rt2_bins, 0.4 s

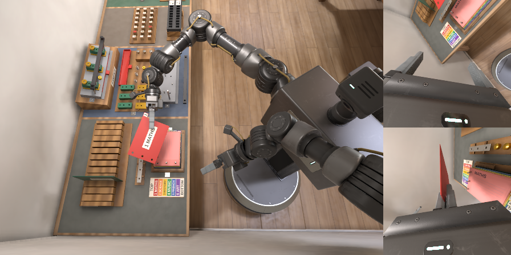R 547 -392 201, 52 79 -32, -2 -36 -93, 1. L 431 -96 285, 59 -19 -78, -79 1 -61, 110. Base. Camera 575 22 1063, -18 -34 -92, -85 53 -3

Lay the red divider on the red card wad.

0 108 140 83 149 170 174 255 128 128 128 128 128 128 0 128 128 128
